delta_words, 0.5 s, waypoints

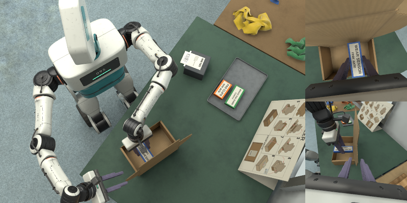R -145 1319 115, 63 72 30, 42 2 -91, 34. L -64 1439 261, 12 98 -17, -82 0 -57, 49. Base. Camera 2346, -1 94 33, 100 1 0

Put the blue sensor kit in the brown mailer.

R right 0 tipaway 0 L right 3 down 71 near 5 tipaway 0 close 2
